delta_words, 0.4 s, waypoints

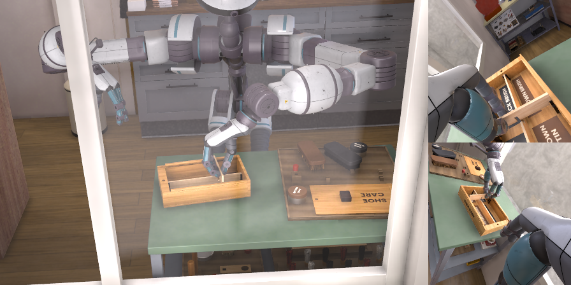R -367 796 1731, 0 100 0, 72 0 -69, 119, tips 21 -14 152, 30 130 154, 6 130 155. L -19 923 1562, -6 99 -9, 97 7 23, 0, tips 21 -46 153, 30 -65 155, 6 -67 154. Camera 1002, -2 47 88, 100 4 0

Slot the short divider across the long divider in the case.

R right 0t500500500m500500500 L down 10 near 1 tipaway 3 tipleft 1 close 1t501487495i499510496m500504498
